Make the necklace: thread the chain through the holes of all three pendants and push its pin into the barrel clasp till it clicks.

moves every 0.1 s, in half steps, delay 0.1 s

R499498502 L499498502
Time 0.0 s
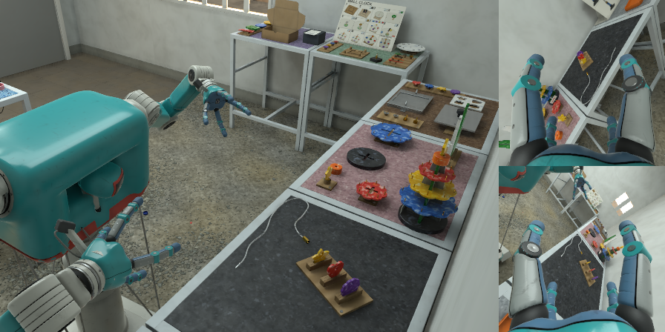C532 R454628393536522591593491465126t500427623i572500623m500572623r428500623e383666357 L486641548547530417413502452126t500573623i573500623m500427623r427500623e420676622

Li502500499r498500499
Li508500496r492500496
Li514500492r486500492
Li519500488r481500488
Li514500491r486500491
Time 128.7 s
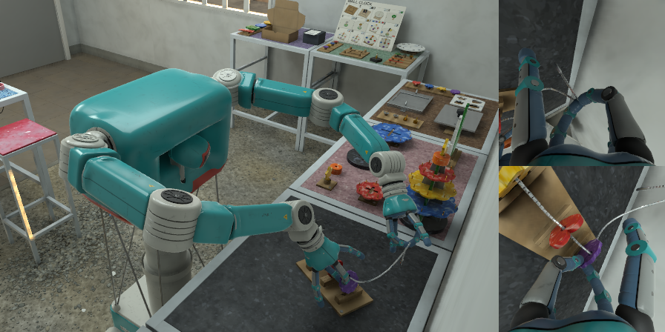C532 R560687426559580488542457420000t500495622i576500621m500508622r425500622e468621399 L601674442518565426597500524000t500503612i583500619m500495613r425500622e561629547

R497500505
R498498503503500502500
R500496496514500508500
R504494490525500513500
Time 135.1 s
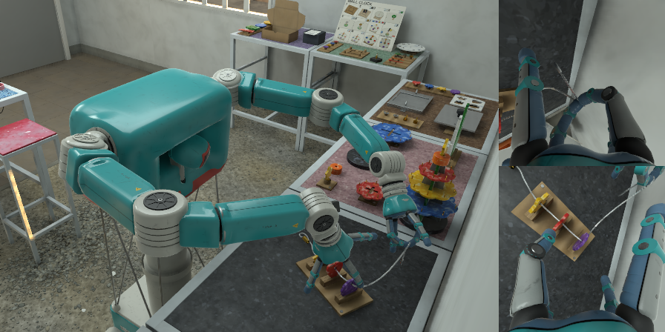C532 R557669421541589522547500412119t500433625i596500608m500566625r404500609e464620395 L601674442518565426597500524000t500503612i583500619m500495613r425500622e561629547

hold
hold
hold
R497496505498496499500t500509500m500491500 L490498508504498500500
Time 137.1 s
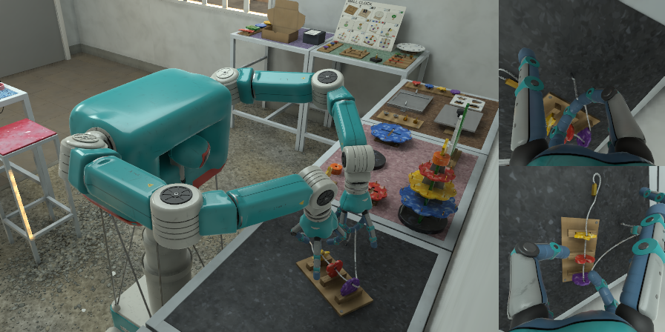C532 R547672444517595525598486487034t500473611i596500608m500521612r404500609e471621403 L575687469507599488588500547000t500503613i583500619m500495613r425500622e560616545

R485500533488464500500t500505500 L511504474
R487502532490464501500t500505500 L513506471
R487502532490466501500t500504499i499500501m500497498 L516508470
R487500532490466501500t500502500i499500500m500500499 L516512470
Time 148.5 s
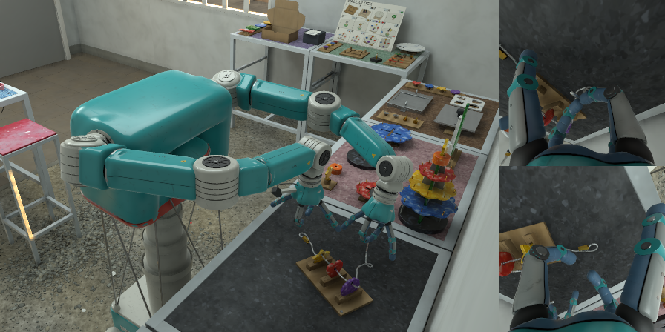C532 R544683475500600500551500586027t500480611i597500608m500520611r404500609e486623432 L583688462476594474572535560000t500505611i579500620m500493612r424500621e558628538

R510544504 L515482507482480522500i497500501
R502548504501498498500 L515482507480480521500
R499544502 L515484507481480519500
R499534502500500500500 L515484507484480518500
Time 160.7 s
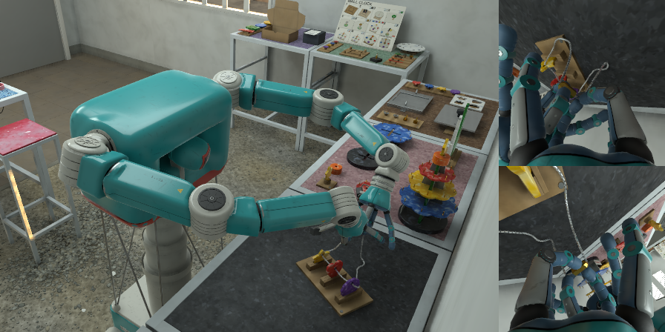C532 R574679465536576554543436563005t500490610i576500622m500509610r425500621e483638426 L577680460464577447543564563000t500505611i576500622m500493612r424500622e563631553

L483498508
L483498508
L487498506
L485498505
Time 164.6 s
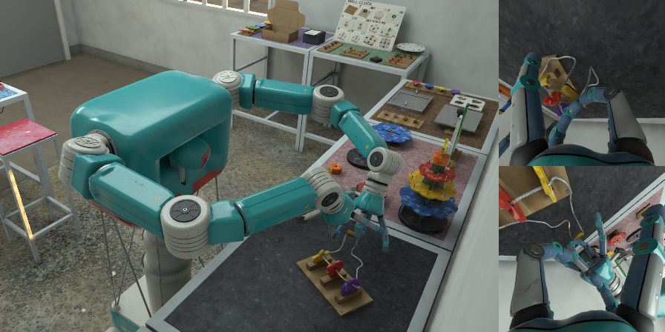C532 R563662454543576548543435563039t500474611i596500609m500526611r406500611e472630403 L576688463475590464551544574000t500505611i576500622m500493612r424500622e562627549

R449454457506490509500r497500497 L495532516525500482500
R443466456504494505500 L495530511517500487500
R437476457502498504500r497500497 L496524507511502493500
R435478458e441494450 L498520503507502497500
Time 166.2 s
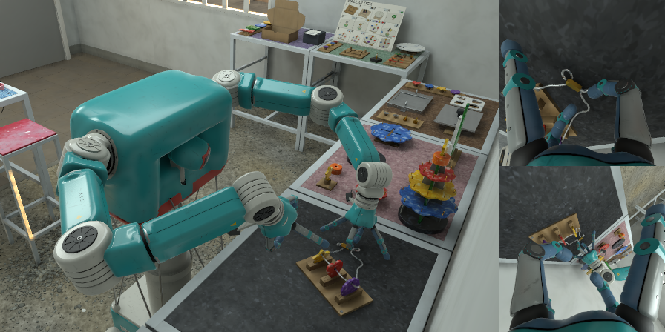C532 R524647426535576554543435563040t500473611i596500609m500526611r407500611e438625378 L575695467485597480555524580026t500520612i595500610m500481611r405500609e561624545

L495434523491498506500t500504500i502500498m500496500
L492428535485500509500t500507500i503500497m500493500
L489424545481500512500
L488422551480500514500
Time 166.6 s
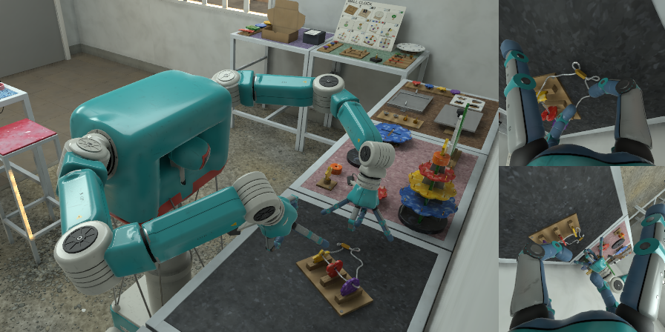C532 R524647426535576554543435563040t500473611i596500609m500526611r407500611e438625378 L574681473481594473554533578034t500525612i594500611m500476611r403500608e563618559

L485420552479500515500
L486420550478500517500
L486422550479500515500
L487426548479500515500
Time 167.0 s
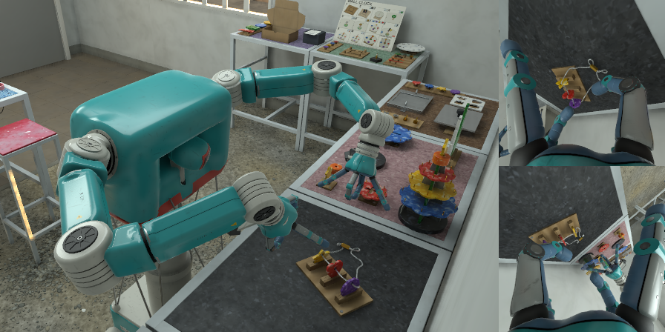C532 R524647426535576554543435563040t500473611i596500609m500526611r407500611e438625378 L571663484471586458548551571039t500527612i594500610m500474611r403500608e563614577

R497496501 L489432545482500515500
L491448534487500511500
L492466521491500506500
L496482510
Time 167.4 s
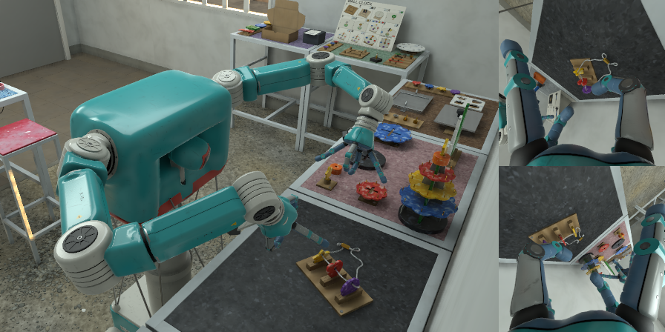C532 R524647426535576554543435563040t500473611i596500609m500526611r407500611e438625378 L569651492464578448544563564039t500527612i594500610m500474611r403500608e560612588

hold
hold
L497498501
hold
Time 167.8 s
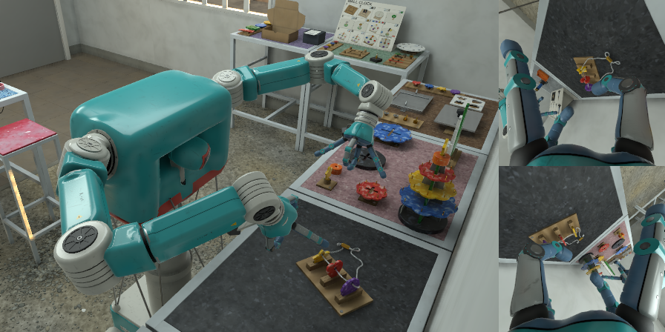C532 R524647426535576554543435563040t500473611i596500609m500526611r407500611e438625378 L569650492464577447543564564039t500527612i594500610m500474611r403500608e560612588

hold
hold
hold
hold
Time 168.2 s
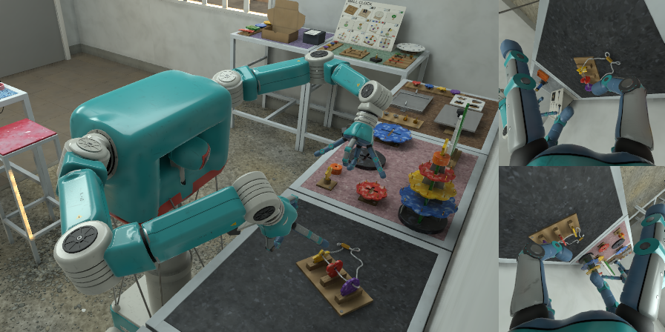C532 R524647426535576554543435563040t500473611i596500609m500526611r407500611e438625378 L569650492464577447543564564039t500527612i594500610m500474611r403500608e560612588

hold
hold
hold
hold
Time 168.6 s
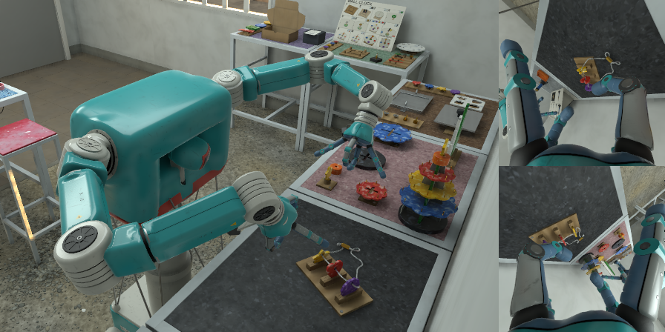C532 R524647426535576554543435563040t500473611i596500609m500526611r407500611e438625378 L569650492464577447543564564039t500527612i594500610m500474611r403500608e560612588

done
